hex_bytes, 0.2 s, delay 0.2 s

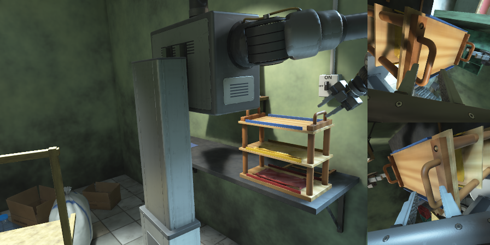R 566 191 1066, -47 64 61, 39 77 -51, 40. L 335 190 1363, 47 65 -60, 40 -76 -51, 38. Base. Camera 1368, -1 19 98, 100 6 0

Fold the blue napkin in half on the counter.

7B97D87AB72F8788C0A367B98267A68C6874751A0B800800800
